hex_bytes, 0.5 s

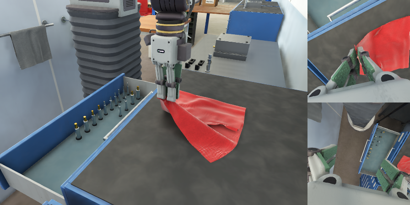R -388 -61 905, 0 100 0, 91 0 -42, 112. L 42 259 473, 2 100 -5, 53 3 85, 7. Camera 565, 1 52 85, 100 -1 0

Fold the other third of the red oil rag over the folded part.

8068077FE8008007FF002882BF37A77D586EA57EFD
